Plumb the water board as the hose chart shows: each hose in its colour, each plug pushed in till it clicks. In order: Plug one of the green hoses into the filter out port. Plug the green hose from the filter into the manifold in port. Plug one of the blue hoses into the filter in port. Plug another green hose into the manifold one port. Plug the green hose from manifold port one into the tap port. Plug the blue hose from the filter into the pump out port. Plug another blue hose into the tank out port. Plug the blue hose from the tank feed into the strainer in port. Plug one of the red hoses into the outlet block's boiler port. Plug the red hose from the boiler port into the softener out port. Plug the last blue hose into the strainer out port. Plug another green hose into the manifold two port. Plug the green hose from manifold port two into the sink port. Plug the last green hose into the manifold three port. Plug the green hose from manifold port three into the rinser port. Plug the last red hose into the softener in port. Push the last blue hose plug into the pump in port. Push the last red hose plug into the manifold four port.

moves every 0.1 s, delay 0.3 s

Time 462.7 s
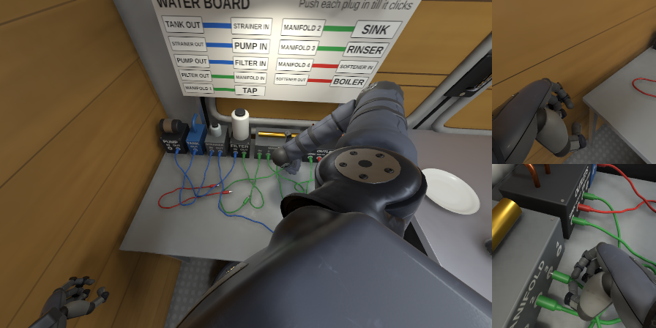C555 R550669370481583552596528491000t518534606i519554607m507543571r490541564l478539558e583563341 L401640248522587545590500457014t517473606i517433608m507457575r490460566l478461559e439610140 E457554

R498500518
R497501517t502504498
R497502514
R498502503
R498502496
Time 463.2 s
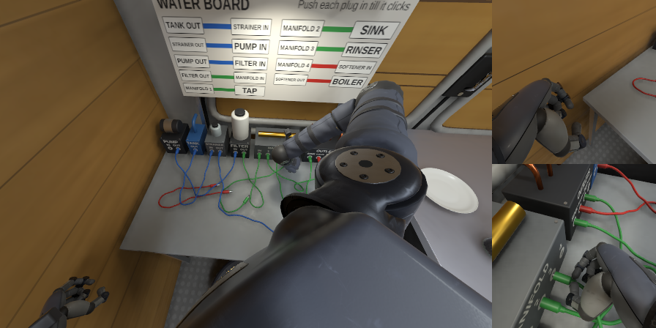C554 R550668373481583552596527491000t516535606i519555607m507543571r490540563l479539557e583563342 L401640249522587545590500457014t517473606i517433608m507457575r490460566l478461559e439610141 E457554

R498503495
Ri501496498
R500500498t500504498i501495497
R500500498t500505498i501494497m500500499r500500499l500501499
hold
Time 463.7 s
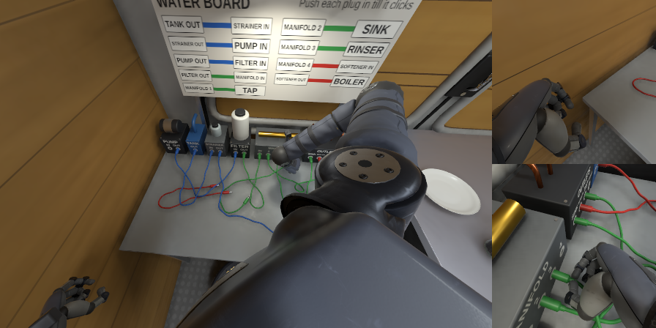C555 R550668371481583552596528491000t518536606i519554608m507543571r490540563l479539557e583563340 L401640248522587545590500457014t517473606i517433608m507457575r490460566l478461559e439610139 E457554

Rt500502499i500498498m499500500r500500501l500500501
Rt500497501i500506499m500500502r500500502
Rt500493501i499511500m500500502l500500502
Rt499492502i498511501m500500502r500500502l500500502
Rt500495500m500500502r500500502
hold
